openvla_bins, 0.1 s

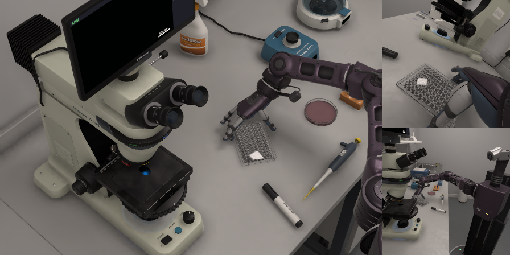R 155 17 1657, 5 82 57, -95 22 -23, 81, tips 14 -22 98, 21 113 89, 3 90 105, -11 90 102, -30 101 74. Camera 1298, -2 -64 -77

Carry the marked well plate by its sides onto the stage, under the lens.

128 128 128 128 128 128 255 128 136 130 128 128 128 128 123 128 128 124 129 128 128 128
